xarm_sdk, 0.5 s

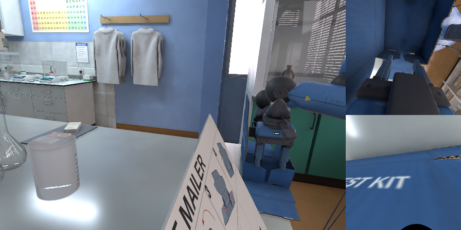R 461 -30 815, 1 21 -98, -2 -98 -21, 0. L 457 127 876, -4 -6 -100, -100 4 4, 58. Base. Camera 609 736 1167, 24 -93 -26, -97 -25 3
right.set_servo_cartesian([460.5, -29.6, 815.0, -168.0, -0.6, -1.3])
right.set_gripper_position(0)
left.set_servo_cartesian([457.2, 127.3, 875.6, 177.8, -3.8, -92.2])
left.set_gripper_position(525)
base.move(0.0, 0.0, 0.0)

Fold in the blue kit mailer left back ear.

right.set_servo_cartesian([458.6, -29.8, 802.7, -168.1, 0.1, -1.3])
right.set_gripper_position(1)
left.set_servo_cartesian([461.5, 112.4, 859.5, 179.4, -3.8, -92.1])
left.set_gripper_position(546)
base.move(0.0, -0.2, 0.0)
